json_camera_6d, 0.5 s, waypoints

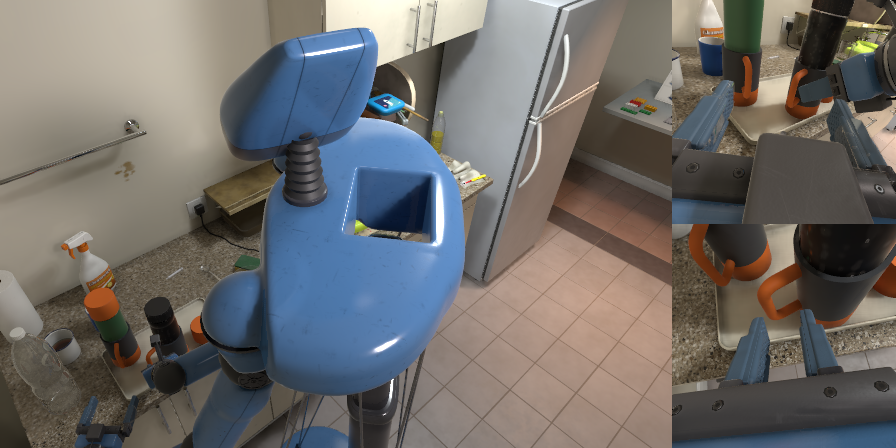R -508 403 1367, -45 12 88, 78 -42 46, 32. L -570 458 1229, -2 -65 76, 100 -1 1, 94. Base. Camera 2167, 0 -76 -65
{"right": {"position": [-0.508, 0.403, 1.367], "rotation": [-0.430, -0.897, -0.100, 0.780, -0.425, 0.460], "gripper": 0.032}, "left": {"position": [-0.570, 0.458, 1.229], "rotation": [0.002, -0.761, -0.649, 1.000, -0.010, 0.014], "gripper": 0.094}, "base": [0.000, 0.000, 0.000]}

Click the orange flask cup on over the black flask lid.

{"right": {"position": [-0.406, 0.361, 1.442], "rotation": [-0.601, -0.791, 0.113, 0.743, -0.502, 0.443], "gripper": 0.079}, "left": {"position": [-0.570, 0.458, 1.229], "rotation": [-0.005, -0.763, -0.646, 1.000, -0.015, 0.010], "gripper": 0.094}, "base": [0.000, 0.000, 0.000]}
